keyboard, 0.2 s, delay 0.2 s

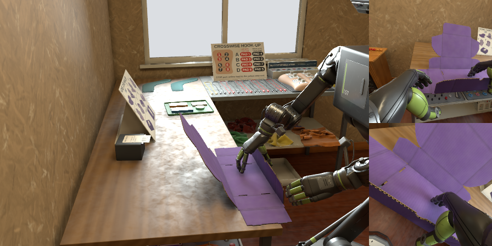R 265 659 1242, 18 98 3, -98 18 -9, 96, tips 18 -9 123, 21 104 125, 4 107 125, -13 107 122, -28 104 102. L 357 612 992, -19 71 67, 97 3 25, 62, tips 14 -8 124, 21 -86 126, 4 -86 125, -13 -86 122, -27 -89 109. Base. Camera 1447, -1 36 93, 100 2 0

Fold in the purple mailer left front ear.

R> thumb -3 0 0 middle 1 0 -1 L> d1 f7 w30 q5 j1
